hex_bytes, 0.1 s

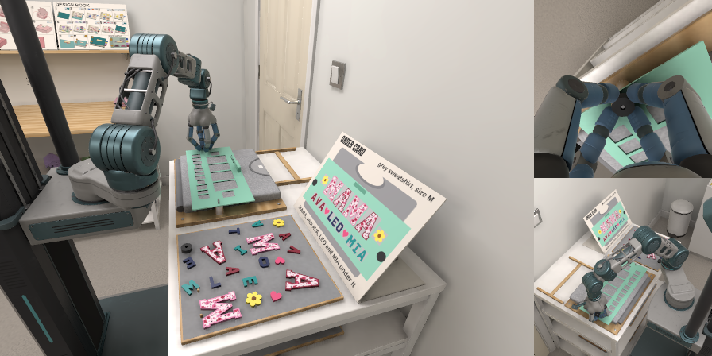R -244 440 1041, 0 100 0, 47 0 -88, 21, tips 0 -19 157, 20 0 157, 0 21 157, -21 0 157. Base. Camera 507, 1 49 87, 100 -2 0

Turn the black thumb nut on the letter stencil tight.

7FA8027FF800800974F5B800800800800800800800800800800800800800800800
